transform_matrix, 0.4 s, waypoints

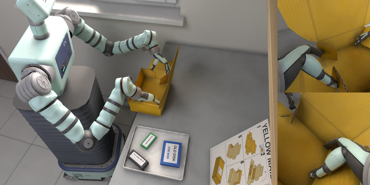R 486 -84 14, 5 16 -99, 99 -14 3, 81, tips 13 -5 103, 18 89 104, 4 93 105. L 532 96 45, -22 -55 -81, -96 27 8, 81, tips 12 10 103, 16 -90 104, 3 -90 105. Base. Camera 568 -804 952, -12 64 -76, 99 7 -9
right matrix: 0.133 0.990 0.050 0.486 0.976 -0.140 0.164 -0.084 0.170 0.027 -0.985 0.014; gripper: 0.081; thumb: 0.013 -0.005 0.103; index: 0.018 0.089 0.104; middle: 0.004 0.093 0.105
left matrix: -0.175 -0.960 -0.219 0.532 -0.791 0.270 -0.549 0.096 0.586 0.077 -0.807 0.045; gripper: 0.081; thumb: 0.012 0.010 0.103; index: 0.016 -0.090 0.104; middle: 0.003 -0.090 0.105
base: 0.000 0.000 0.000

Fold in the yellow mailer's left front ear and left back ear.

right matrix: 0.135 0.990 0.039 0.486 0.976 -0.140 0.170 -0.085 0.174 0.016 -0.985 0.003; gripper: 0.080; middle: 0.003 0.091 0.106
left matrix: -0.174 -0.961 -0.216 0.503 -0.788 0.268 -0.555 0.051 0.591 0.074 -0.803 0.044; gripper: 0.080; thumb: 0.013 0.010 0.103; index: 0.018 -0.090 0.104
